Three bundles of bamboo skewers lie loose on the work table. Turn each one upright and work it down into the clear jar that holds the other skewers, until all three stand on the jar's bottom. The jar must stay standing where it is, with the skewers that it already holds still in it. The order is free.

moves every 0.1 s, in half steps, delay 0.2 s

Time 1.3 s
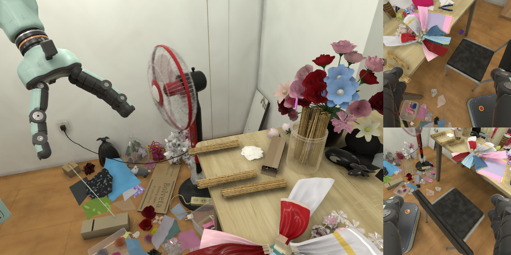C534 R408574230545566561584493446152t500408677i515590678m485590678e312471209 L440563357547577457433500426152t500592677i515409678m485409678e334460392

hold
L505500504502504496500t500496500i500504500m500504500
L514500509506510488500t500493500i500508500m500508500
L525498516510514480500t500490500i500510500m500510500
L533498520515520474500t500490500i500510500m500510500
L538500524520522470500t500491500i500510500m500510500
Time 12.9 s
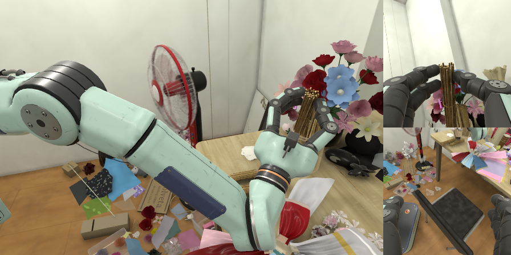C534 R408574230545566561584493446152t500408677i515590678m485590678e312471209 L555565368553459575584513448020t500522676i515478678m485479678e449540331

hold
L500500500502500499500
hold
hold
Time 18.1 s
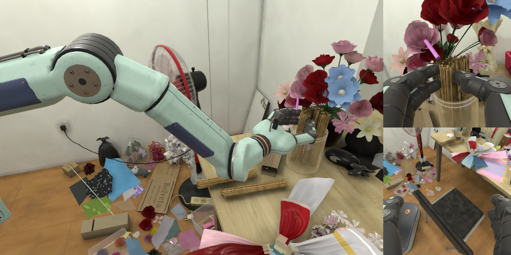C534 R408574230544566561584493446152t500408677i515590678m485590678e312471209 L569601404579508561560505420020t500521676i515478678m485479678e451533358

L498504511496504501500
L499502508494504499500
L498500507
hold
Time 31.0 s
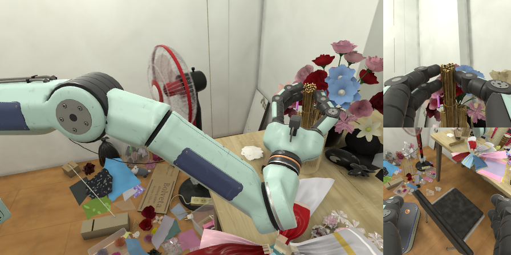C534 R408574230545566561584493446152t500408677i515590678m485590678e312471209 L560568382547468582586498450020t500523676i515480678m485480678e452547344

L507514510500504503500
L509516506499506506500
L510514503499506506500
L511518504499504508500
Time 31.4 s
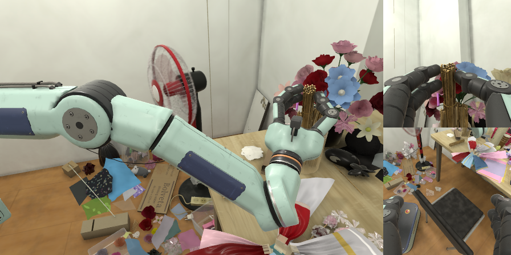C534 R408574230544566561584493446152t500408677i515590678m485590678e312471209 L561571384548469582586499449020t500523676i515480678m485480678e452548345

L511520504499504508500
L511524504499504506500
L509526506500504503500
L509528508501504502500
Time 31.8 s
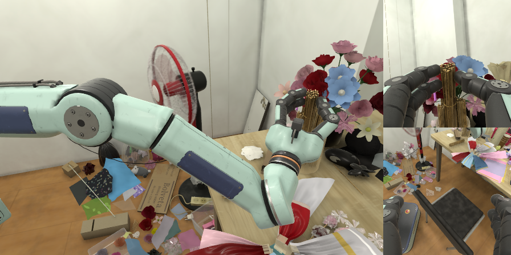C534 R408574230545566561584493446152t500408677i515590678m485590678e312471209 L564575385552472581584503446020t500523676i515480678m485480678e453550346

L507528510502504503500
L506528508501504504500
L509522506501504504500
L510520507500504507500
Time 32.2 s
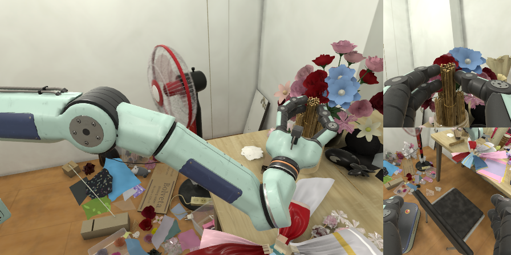C534 R408574230545566561584493446152t500408677i515590678m485590678e312471209 L566581387555473579583505444020t500523676i515480678m485480678e453555346

L512522509500504510500
L514518509500504510500
L515518506500504513500
L516516508498504514500
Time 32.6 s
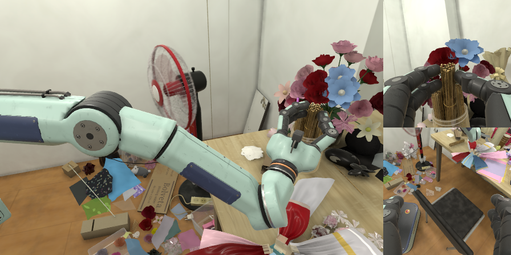C534 R408574230545566561584493446152t500408677i515590678m485590678e312471209 L568586388558475577581510442020t500523676i515480678m485480678e453557348

L517516510496504515500
L517516510495504514500
L517518510495506514500
L514518509494504512500
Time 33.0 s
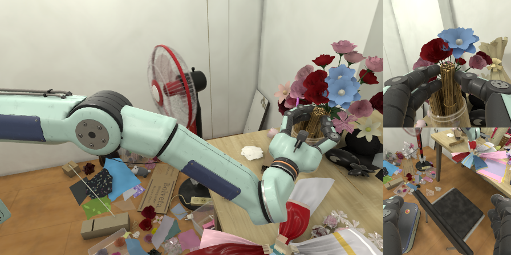C534 R408574230545566561584493446152t500408677i515590678m485590678e312471209 L572590390562483576578517440020t500523676i515480678m485480678e453556349

L511520512493504510500
L510522513492502509500
L505522514490502507500
L504520512488502504500
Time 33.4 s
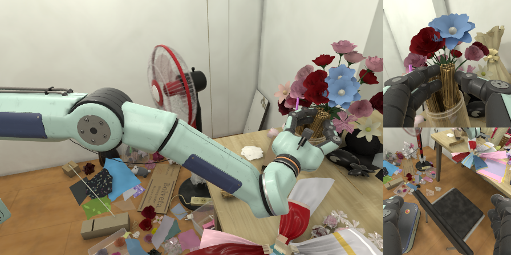C534 R408574230545566561584493446152t500408677i515590678m485590678e312471209 L575594392565492575575520437020t500523676i515480678m485480678e453556351

L501518512487500502500
L500514510484498502500
L499508508482498503500
L500502507482496503500
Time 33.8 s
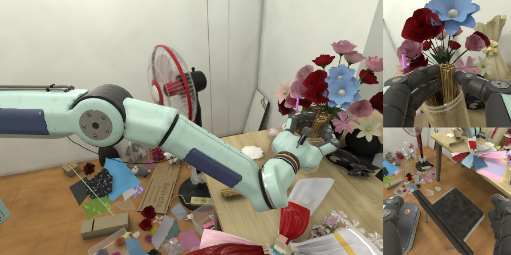C534 R408574230545566561584493446152t500408677i515590678m485590678e312471209 L575599395566500575574517435020t500523676i515480678m485480678e453555353

L502500506484496502500
L502502503488498501500
L504502502493500498500
L504504502494502495500
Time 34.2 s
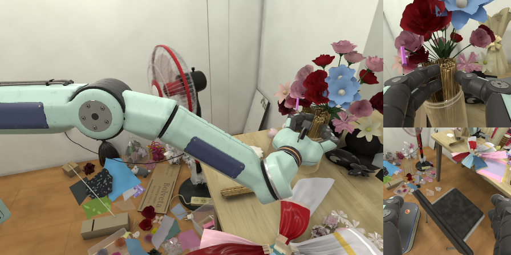C534 R408574230544566561584493446152t500408677i515590678m485590678e312471209 L576600396564510576576510435020t500523676i515480678m485480678e453552355

L505504504492502496500
L505502504490502497500
L504500502492502499500
L504502502492500499500
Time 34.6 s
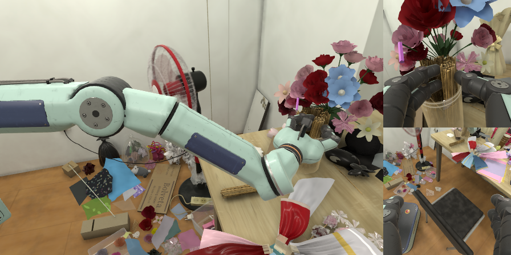C534 R408574230544566561584493446152t500408677i515590678m485590678e312471209 L577601397565513575575505434020t500523676i515480678m485480678e453551356

L505502504492500499500
hold
hold
hold
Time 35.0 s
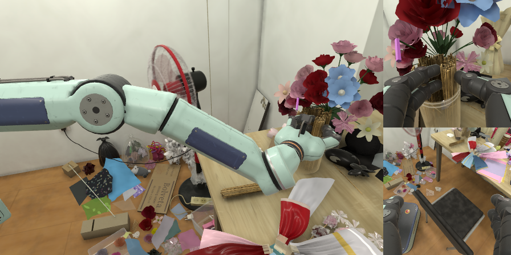C534 R408574230544566561584493446152t500408677i515590678m485590678e312471209 L578601397565517574575500434020t500523676i515480678m485480678e453551357

Lt500490497i500508498m500508498
Lt500499500i500501500m500501500
Lt500501500i500499500m500499500
hold
Lt500500499i500499499m500499499
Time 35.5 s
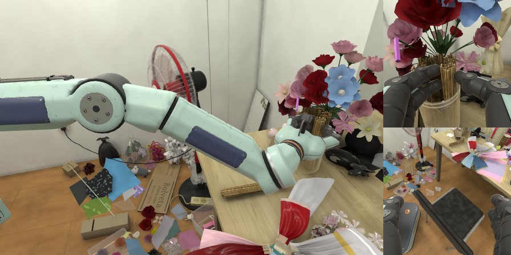C534 R408574230545566561584493446152t500408677i515590678m485590678e312471209 L578601397565517574575500434023t500525677i515479679m485479678e453550357

Lt500501500
Lt500504500i500496500m500496500
Lt500505500m500496500
Lt500503500i500496500m500496500
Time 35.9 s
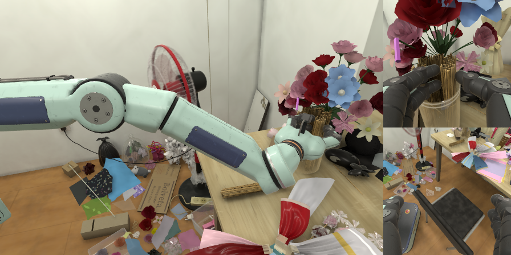C534 R408574230544566561584493446152t500408677i515590678m485590678e312471209 L578601397565517574575500434026t500526676i515478678m485478678e453550357

Lt500499500
L500500500
hold
L495500494
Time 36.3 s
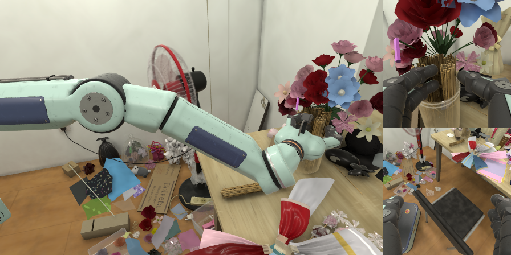C534 R408574230545566561584493446152t500408677i515590678m485590678e312471209 L578601397565517574575500434033t500529676i515474678m485474678e453551357

L484500482
L475498471i500499500m500499500
L468496464t500501500
L459494456496498498500
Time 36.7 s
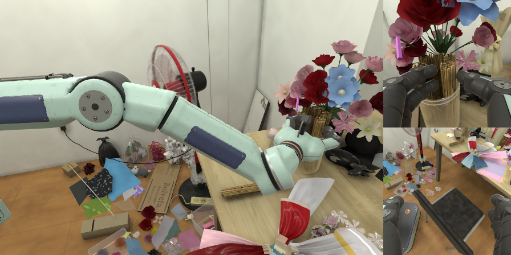C534 R408574230544566561584493446152t500408677i515590678m485590678e312471209 L576601395565517574575500434032t500528676i515473678m485473678e453546356

L449492449489496496500e491440494
L443490451476492488500
L443492468457486480500
L449494479446480476500
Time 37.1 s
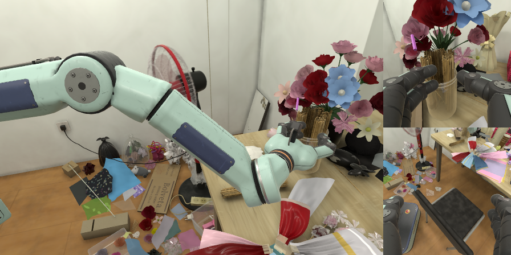C534 R408575230544566561584493446152t500408677i515590678m485590678e312472209 L566600385565519573575494435034t500529676i515473678m485472678e451533355

L453496488442476474500
L456498491442474474500
L458498494442472474500
L461500495443468475500
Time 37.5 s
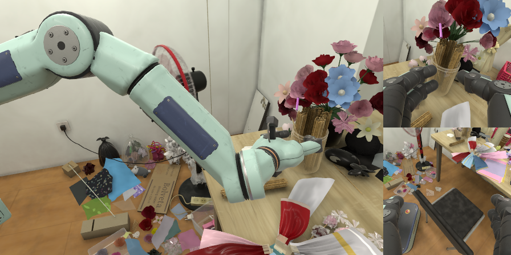C534 R408574230544566561584493446152t500408677i515590678m485590678e312472209 L555600381560535571578458454034t500529676i515473678m485472678e448519359

L460500497446466476500
L462502499446466476500
L463504501446466478500
L463508501446466478500e479466541
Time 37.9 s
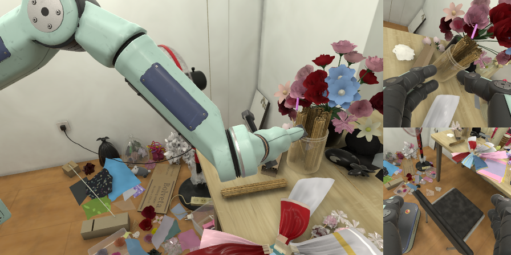C534 R408574230544566561584493446152t500408677i515590678m485590678e312472209 L546600380553552566573432495034t500529676i515473678m485472678e443510364

L462510499447464480500
L460514500447464483500
L462518499445464484500
L463524501445462487500
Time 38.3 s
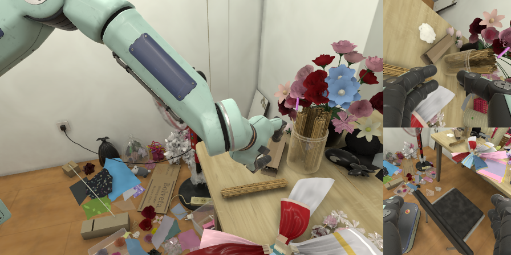C534 R408574230544566561584493446152t500408677i515590678m485590678e312472209 L538603379547569555557428540034t500529676i515473678m485472678e438502372

L462530503446462491500
L462536503445462497500
L461542502446462501500
L461550505448460507500
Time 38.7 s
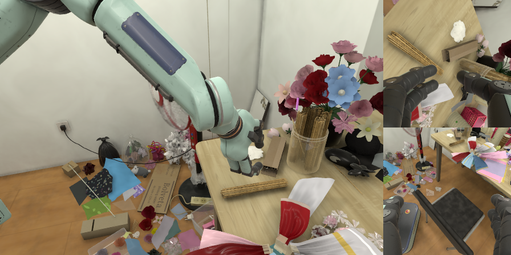C534 R408574230544566561584493446152t500408677i515590678m485590678e312472209 L530609379541583537534448578034t500529676i515473678m485472678e434498381

L460558503448458514500e499530561
L462560503455458519500e506544558
L464558502464460525500
L470552500474466525500
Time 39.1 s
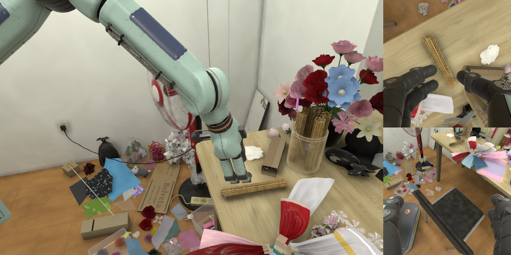C534 R408574230545566561584493446152t500408677i515590678m485590678e312471209 L521620379528595514508483598034t500529676i515473678m485472678e433503392

L477538500483474520500
L486522501492484513500
L493510500496494505500
L499502498
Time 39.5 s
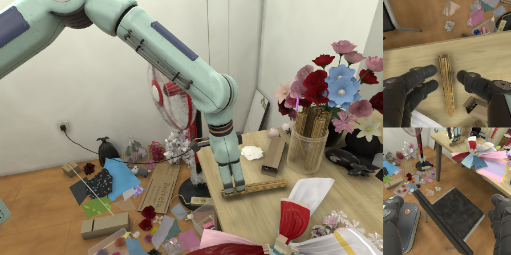C534 R408574230545566561584493446152t500408677i515590678m485590678e312471209 L515630378511599502486499599034t500529676i515473678m485472678e436511395

L500500500
hold
L500506500t500504500i500496500m500496500
L498518501t500505500i500495500m500495500
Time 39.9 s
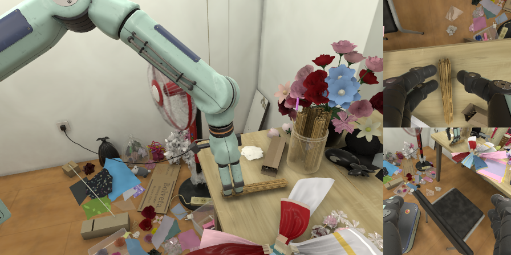C534 R408574230544566561584493446152t500408677i515590678m485590678e312471209 L514630379510600501485500599034t500529676i515473678m485472678e436511396

L498528501
L500528500
L500524500
L500520500
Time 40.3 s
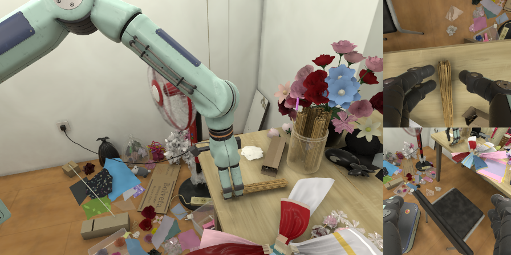C534 R408574230544566561584493446152t500408677i515590678m485590678e312471209 L514634379510600501485500599043t500533676i515468678m485468678e437514396

L500516500
hold
hold
hold
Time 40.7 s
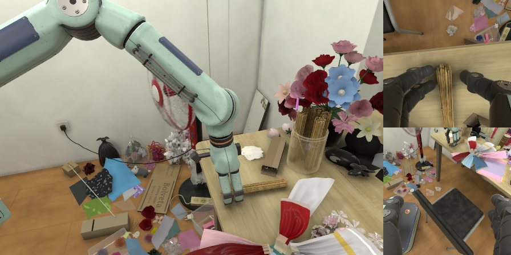C534 R408574230545566561584493446152t500408677i515590678m485590678e312471209 L514638379510600501485500599044t500534676i515468678m485467678e438516396

hold
L501500502t500499500i500501500m500502500
L502500503t500495500i500505500m500505500
hold
Lt500496500i500505500m500505500
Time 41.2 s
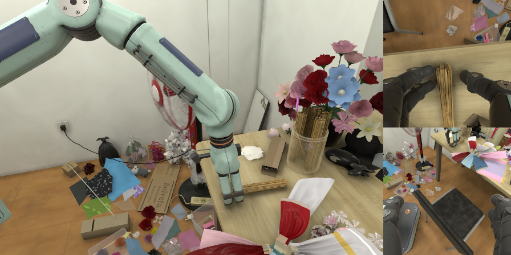C534 R408574230545566561584493446152t500408677i515590678m485590678e312471209 L514638379510600501485500599042t500533676i515468678m485468678e438516396

Lt500496500i500505500m500505500
Lt500496500i500505500m500505500
Lt500496500i500505500m500505500
Lt500496500i500505500m500505500
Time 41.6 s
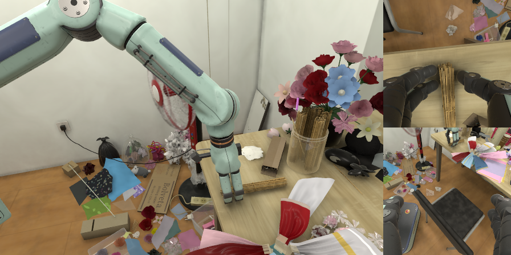C534 R408574230544566561584493446152t500408677i515590678m485590678e312471209 L515638379510600501485500599030t500527676i515475678m485475678e438516396

Lt500496500i500505500m500505500
L500496500t500497499i500502499m500502499
L500484500t500490496i500507497m500507497
L500470500t500482493i500513495m500513495
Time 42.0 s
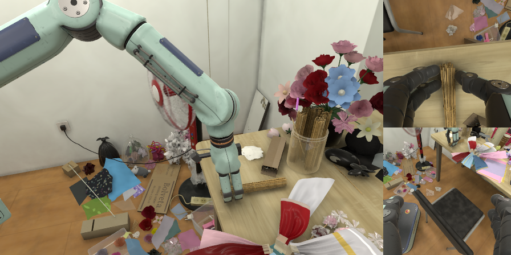C534 R408574230545566561584493446152t500408677i515590678m485590678e312471209 L515638379510600501485500599023t500524677i515479678m485478679e438516396

L500464500t500481492i500515495m500515494
L499468498t500481493m500516495
L500480500i500515495
hold
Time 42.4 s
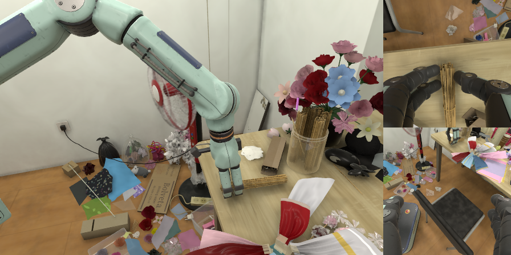C534 R408574230544566561584493446152t500408677i515590678m485590678e312471209 L514632379510599501485500599021t500522676i515479677m485479678e436512396

L500500500
hold
L500496500
L500476500
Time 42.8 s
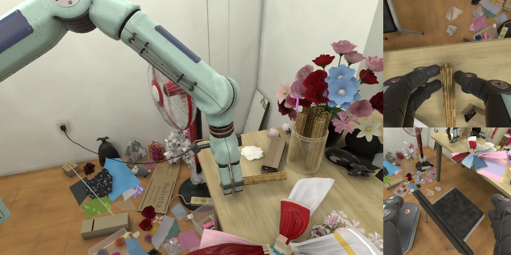C534 R408574230544566561584493446152t500408677i515590678m485590678e312471209 L514631379510600501485500599021t500522676i515479677m485479678e436512396

L502452499502502499500
L508428494505514494500
L514416489509528486500
L519414485519542478500e467442493
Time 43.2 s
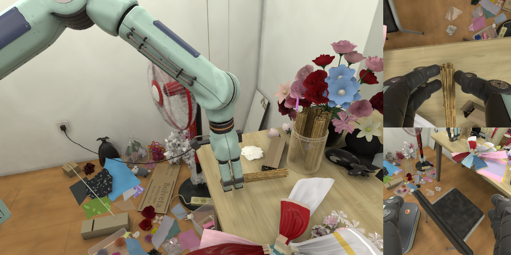C534 R408574230544566561584493446152t500408677i515590678m485590678e312471209 L515624379511599502487499599021t500522676i515479677m485479678e433506395

L524420482527550477500
L527426479533550477500
L529432478538550481500
L527436479545548486500
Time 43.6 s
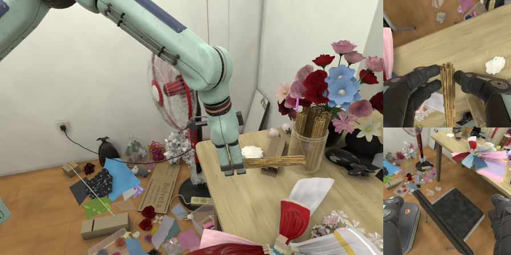C534 R408574230544566561584493446152t500408677i515590678m485590678e312471209 L520606376528595511517484597021t500522676i515479677m485479678e427494392

L527440479550544490500
L527444479554540494500
L528446481556538500500
L528448481558534504500
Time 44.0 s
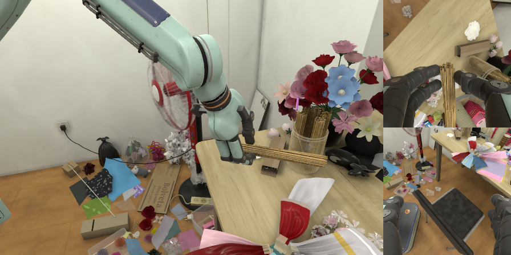C534 R408574230544566561584493446152t500408677i515590678m485590678e312471209 L527591371544584532548448571021t500522676i515479678m485479678e426489382

L528452484559530505500e523514455
L528456484560528510500
L528458487561526514500
L528462487562522516500
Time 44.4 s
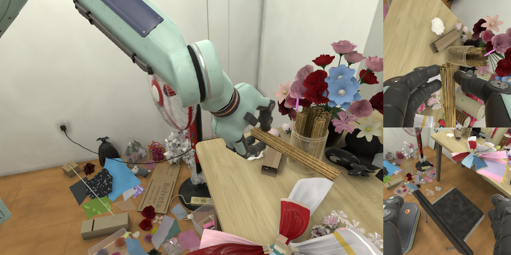C534 R408574230545566561584493446152t500408677i515590678m485590678e312471209 L532581369550570550562430536021t500522676i515479678m485479678e431491373

L527466489562520516500
L528468491563518517500
L528470494563514517500
L528476494563512517500
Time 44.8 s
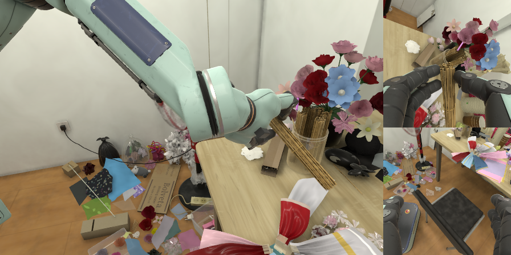C534 R408574230545566561584493446152t500408677i515590678m485590678e312471209 L538573367553550569573432492021t500522676i515479678m485479678e437498361

L528480497565510516500e531554454
L529482498566508515500e529560458
L528486501565508513500e528562464
L530488500565504513500
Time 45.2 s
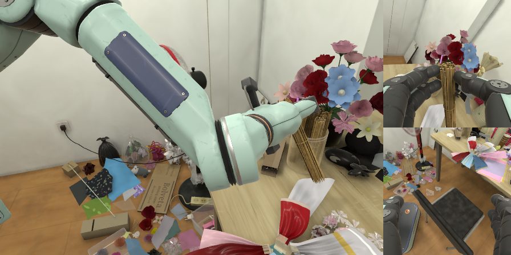C534 R408574230545566561584493446152t500408677i515590678m485590678e312471209 L544566366555521581579454458021t500522676i515479678m485479678e443508351

L530488503567500512500
L528490504563498510500m500516494
L526492505554496509500
L518492504542496506500
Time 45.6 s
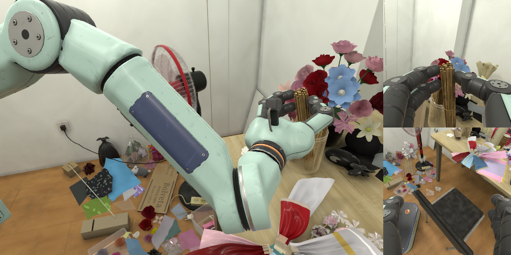C534 R408574230545566561584493446152t500408677i515590678m485590678e312471209 L551563366556487582581487443021t500522676i515479678m485479678e448523344

L512494503530496503500
L506496501516498501500
L501500502506500501500
hold
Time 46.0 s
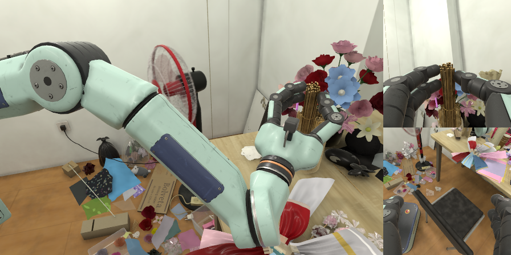C534 R408574230545566561584493446152t500408677i515590678m485590678e312471209 L555560367554467577583506445021t500522676i515479678m485479678e450533341

hold
hold
L506506515
L511510532499500498500
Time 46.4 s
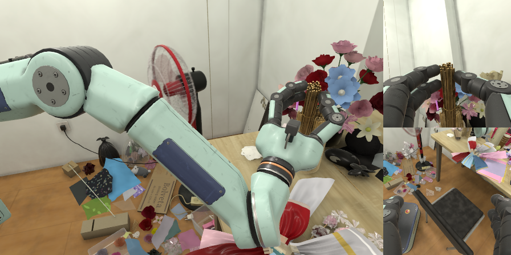C534 R408574230545566561584493446152t500408677i515590678m485590678e312471209 L555560367555466577583507444021t500522676i515479678m485479678e450532341

L513514540498500497500
L515514539499500496500
L514512535499500496500
L511510532
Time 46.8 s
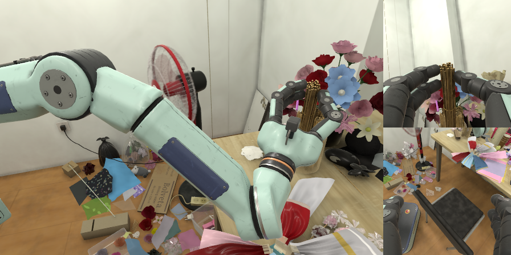C534 R408574230544566561584493446152t500408677i515590678m485590678e312471209 L557563373554466577583505445021t500522676i515479678m485479678e451536344

L509508526499500498500
L507508522
L506510518499500498500
L505512514
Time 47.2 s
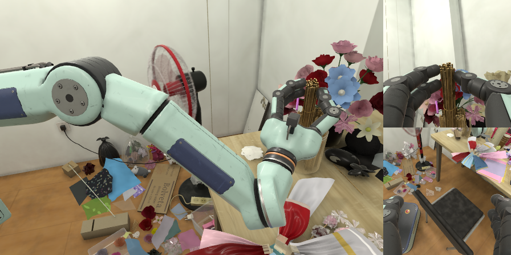C534 R408574230545566561584493446152t500408677i515590678m485590678e312471209 L559565379553465578583503445021t500522676i515479678m485479678e452540346

L504514509
L506516508500502500500
L506518508
L506520508
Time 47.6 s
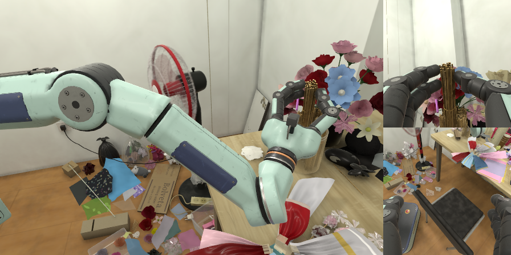C534 R408574230545566561584493446152t500408677i515590678m485590678e312471209 L561568382552465578583502445021t500522676i515479678m485479678e452543347

L507522510
L507524510498502501500
L508526511496502501500
L507524510496502501500
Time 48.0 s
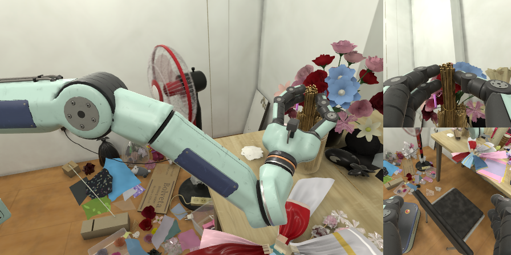C534 R408574230545566561584493446152t500408677i515590678m485590678e312471209 L562572384553466578583502444021t500522676i515479678m485479678e453548348

L504526509497502500500
L503526510498502497500
L501528512498500497500
L503528510
